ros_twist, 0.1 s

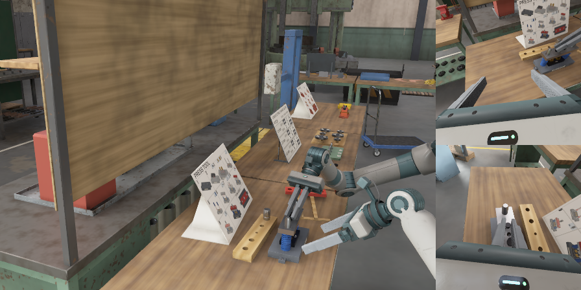R 658 61 136, 33 67 -67, 90 -44 0, 15. L 583 381 233, 72 -30 -63, -39 -92 0, 128. Base. Camera 665 1400 798, 19 -94 -29, -98 -20 2

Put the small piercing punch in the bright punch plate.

right_twist: {linear: {x: 0.000, y: -0.001, z: -0.006}, angular: {x: 0.00, y: 0.00, z: 0.00}}
right_gripper: {position: 0.000}
left_twist: {linear: {x: 0.000, y: 0.000, z: 0.000}, angular: {x: 0.00, y: 0.00, z: 0.00}}
left_gripper: {position: 0.128}
cmd_vel: {linear: {x: 0.000, y: 0.000}, angular: {z: 0.00}}
